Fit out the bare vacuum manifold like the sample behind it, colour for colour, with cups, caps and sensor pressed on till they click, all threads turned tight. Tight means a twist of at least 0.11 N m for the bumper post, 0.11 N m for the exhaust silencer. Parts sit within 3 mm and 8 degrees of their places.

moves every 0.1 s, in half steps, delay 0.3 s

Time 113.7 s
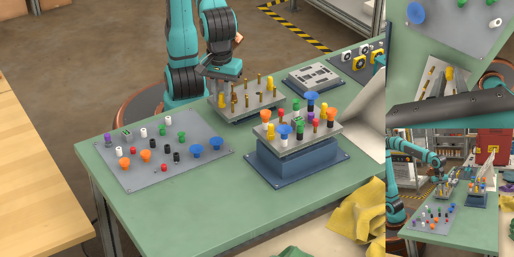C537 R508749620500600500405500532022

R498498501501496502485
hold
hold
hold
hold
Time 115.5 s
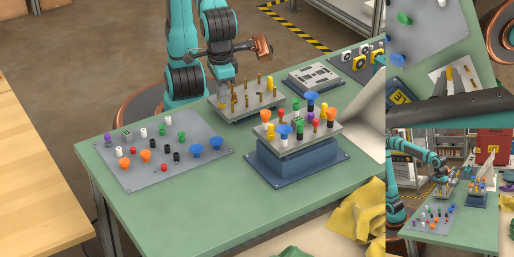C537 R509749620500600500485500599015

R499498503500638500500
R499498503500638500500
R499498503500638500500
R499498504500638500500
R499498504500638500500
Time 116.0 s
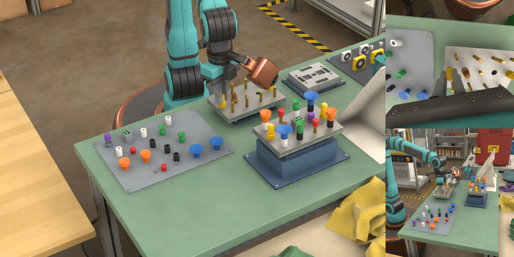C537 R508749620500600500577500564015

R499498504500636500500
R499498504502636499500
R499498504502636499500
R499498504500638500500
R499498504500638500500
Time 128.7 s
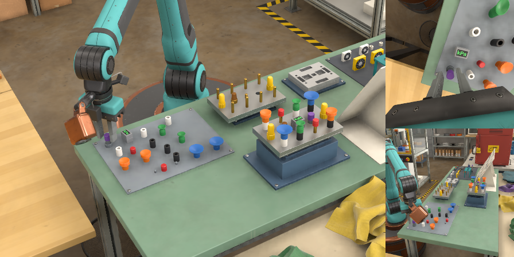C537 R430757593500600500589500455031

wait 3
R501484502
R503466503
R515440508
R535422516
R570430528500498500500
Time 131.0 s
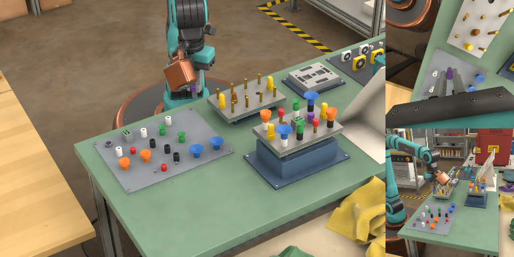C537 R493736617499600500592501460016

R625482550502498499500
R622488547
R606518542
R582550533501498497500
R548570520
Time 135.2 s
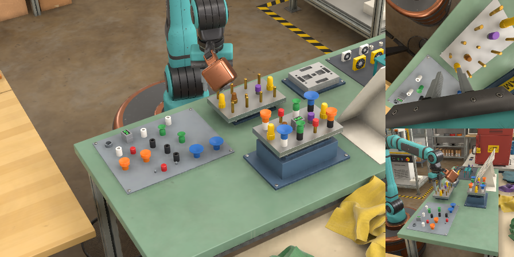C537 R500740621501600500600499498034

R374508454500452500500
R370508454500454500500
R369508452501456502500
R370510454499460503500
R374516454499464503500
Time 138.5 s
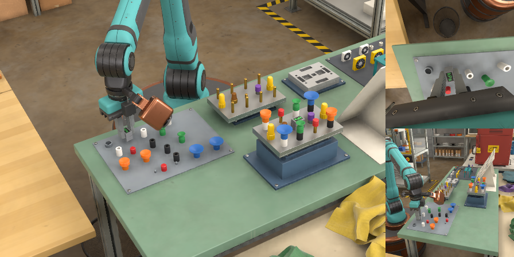C537 R443757598500600500579500561019

R613464544500558500500
R622474547500568500500
R622476547500576500500
R622476547500580500500
R622478547500584500500
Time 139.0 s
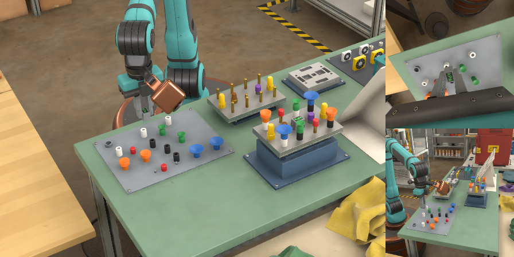C537 R459746604500600500593500538019

R622476547500588500500
R622476547499588498500
R622478545499588498500
R622478545500584500500
R623478544500582500500
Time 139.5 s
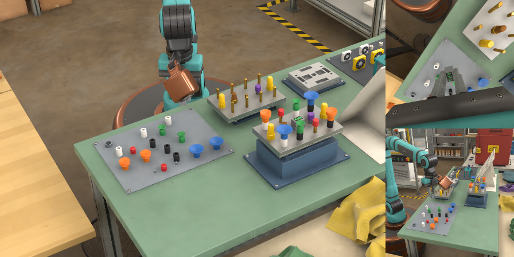C537 R485741614499600500597501477019

R622476547500576500500
R620480546499570498500
R610500542501556497500
R596524536501542497500
R563544526502524499500
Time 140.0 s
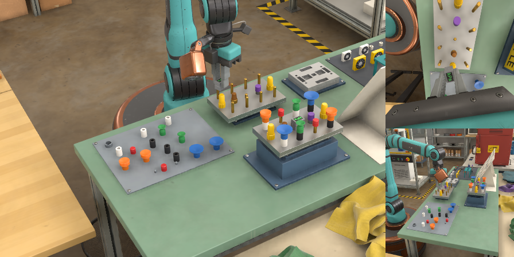C537 R511737624499600500567500426019

R531552513
R510544505
R501528502
hold
hold
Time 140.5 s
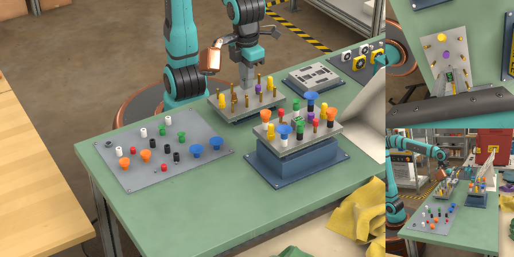C537 R526743629500600500547500412019

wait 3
R498498501
hold
hold
R496504501
R497510503
R497516503
R499520503
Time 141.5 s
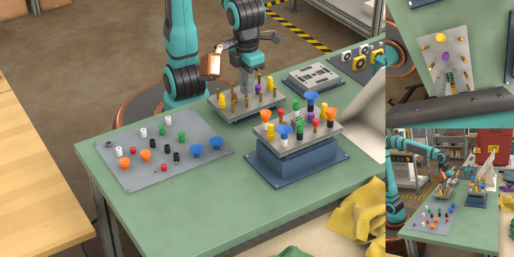C537 R526746629500600500548500412019

R499522503
R499526503
R498534501
R498538501
R498528501
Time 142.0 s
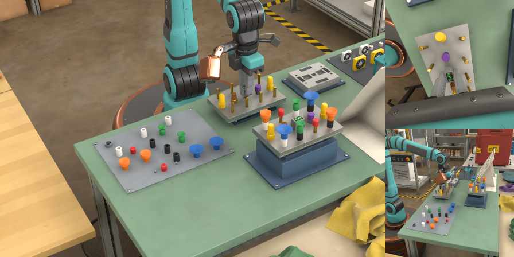C537 R526748629500600500548500412019

R499504503
R499488503
hold
hold
hold
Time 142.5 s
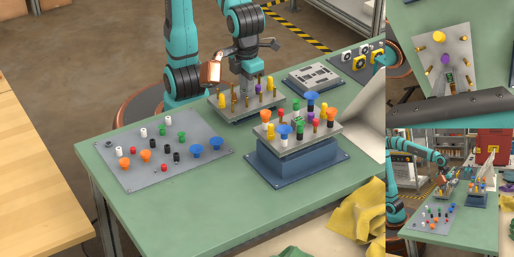C537 R526752629499600500548500412020

R499486503499500498510
R499486503499500498507
hold
hold
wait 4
R498494501
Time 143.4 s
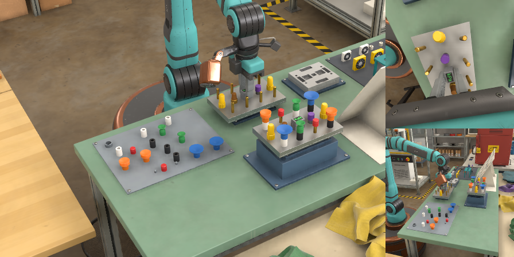C537 R526751629500600500548500412027

R499480503
R489460499500498500500
R473440496500496500500
R446440488500486500504
R418460480500474500500
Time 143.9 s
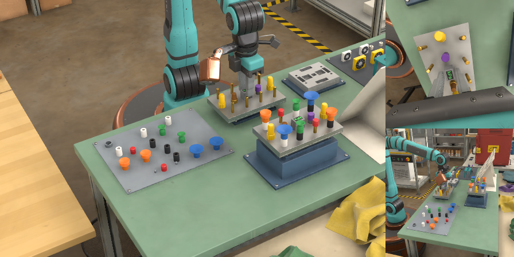C537 R526749629500600500548500412026

R400486476500464500500
R395500475500458500500
R400504477500456500500
R405504478499454503500
R409504479499454503500
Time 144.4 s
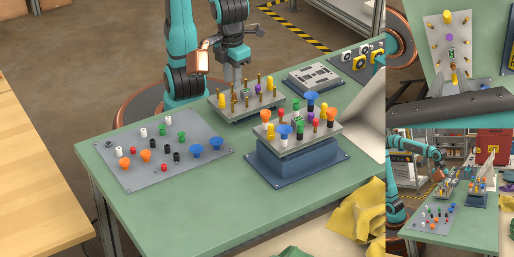C537 R514740626500600500558500419030

R409504479498454501500
R407506477500456500500
R402506477500456500500
R400514476499458503500
R398528478498464501500
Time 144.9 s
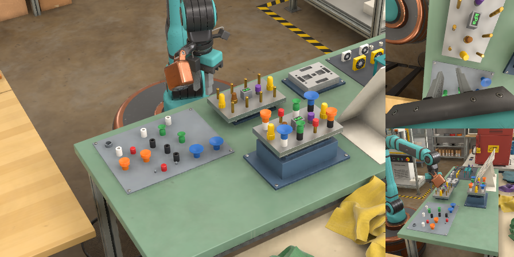C537 R494741621500600500582500443030

R417542483498474501500
R446554488500486500500
R475550495
R492536501
R499518503
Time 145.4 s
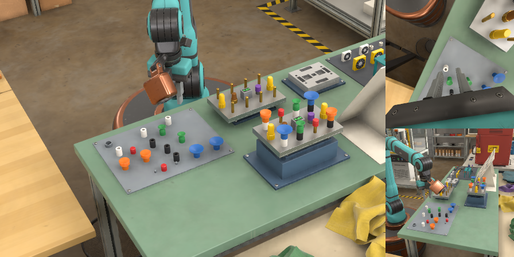C537 R473746616501600500595499469030

hold
hold
hold
hold
hold
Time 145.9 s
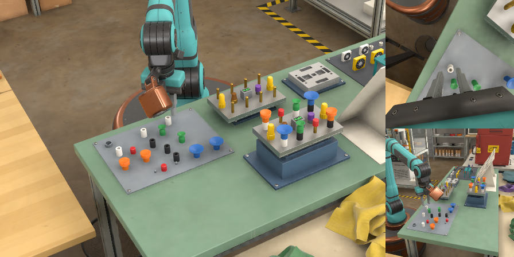C537 R470753615500600500596500471030

R503498503
hold
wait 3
R503510501
R503522503
R503534503
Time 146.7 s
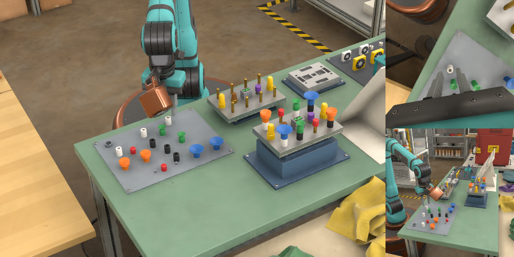C537 R470754615500600500596500471030

R501534504
R501524502
hold
hold
R501498502500498500479
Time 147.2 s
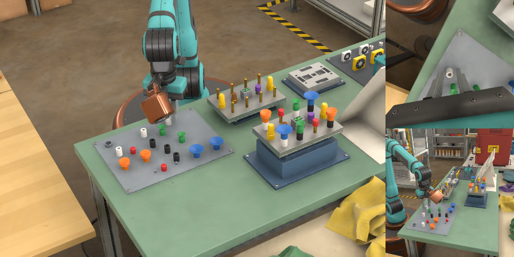C537 R471759615500600500596500471030

hold
hold
hold
hold
R501498502498502501494
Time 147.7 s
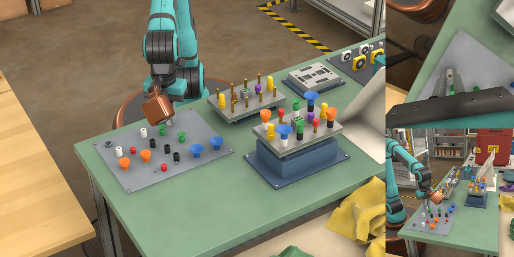C537 R471760615500600500596500472015

hold
hold
R501498502500500500500
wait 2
R501486502
R503470503
R516444510500496500500
R533428519500490500500
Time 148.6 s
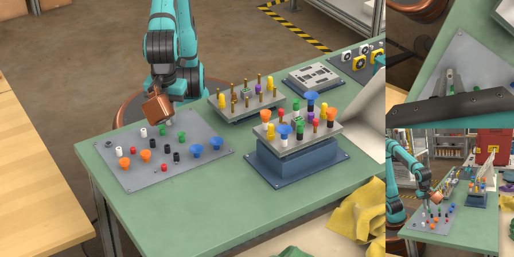C537 R471760615500600500596500471015

R562428530500480500500
R587442541500470500500
R599456546500462500500
R601462545500456500500
R596468545501456497500
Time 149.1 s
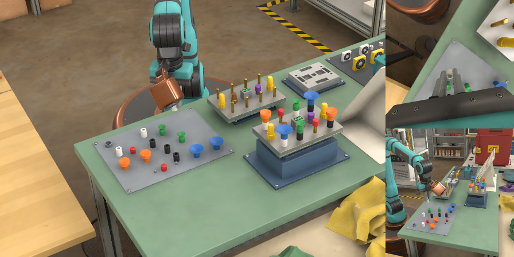C537 R477749618500600500598500478015

R592470544501454497500
R589470543501456497500
R592470544499456498500
R594468545499456498500
R599468546499456498500
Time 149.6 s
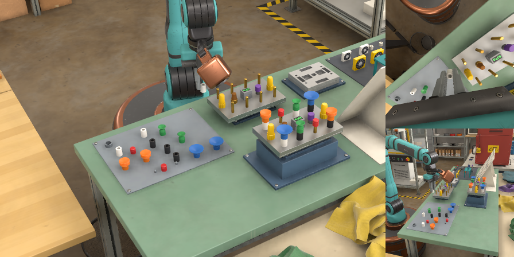C537 R498741627499600500600501510015

R601474547502458499500
R599484548502464499500
R577508536502476499500
R547528523
R520534510
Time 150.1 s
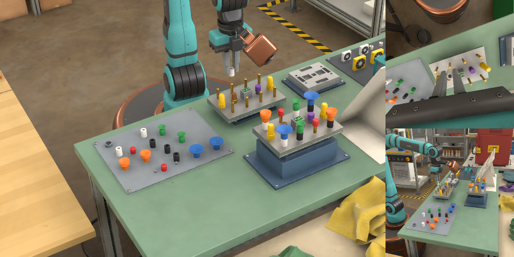C537 R518735637499600500591501541015

R506526504499500498500
hold
hold
hold
hold
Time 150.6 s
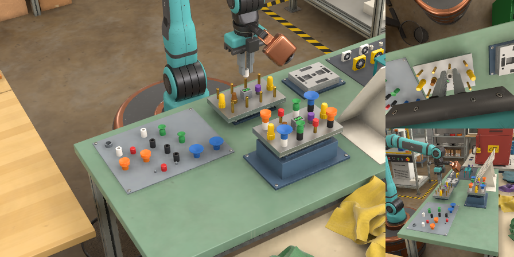C537 R527740641500600500588500547015

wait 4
R497504503
R495510504
R497518503
R497524503
R499530503
R498536501
R498538501
